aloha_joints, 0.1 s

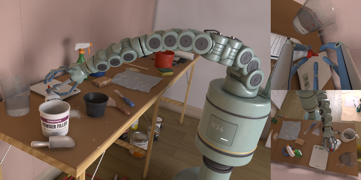R joints 31 26 12 9 -36 4 114, 566 -680 91, 41 -71 -57, -80 -58 14, 48, tips 0 -33 192, 28 -9 191, 17 24 191, -17 23 191, -30 -10 192. Torso joints 43. Camera 1163 251 604, -73 -54 -42, -63 77 11
[0.535, 0.451, 0.217, 0.157, -0.633, 0.070, 1.995, 0.27, 0.000, -0.033, 0.192, 0.028, -0.009, 0.191, 0.017, 0.024, 0.191, -0.017, 0.023, 0.191, -0.030, -0.010, 0.192, 0.043]

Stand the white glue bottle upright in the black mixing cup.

[0.378, 0.454, 0.324, 0.154, -0.726, 0.041, 1.982, 0.26, 0.000, -0.029, 0.191, 0.028, -0.009, 0.191, 0.018, 0.024, 0.191, -0.017, 0.023, 0.191, -0.027, -0.009, 0.191, 0.043]
